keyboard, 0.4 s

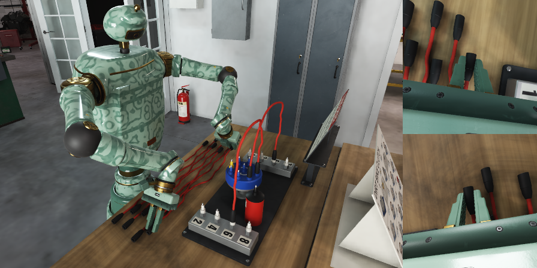R -172 672 665, -29 83 -48, -86 0 51, 16. L 135 671 1172, 30 83 46, 85 -1 -53, 16. Base. Camera 709, -1 46 89, 100 2 0

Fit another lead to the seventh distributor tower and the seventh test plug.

R> d23 r45 w27 i8 e5 l10 x16 L> d5 r38 s2 k13 q4 j3 x16
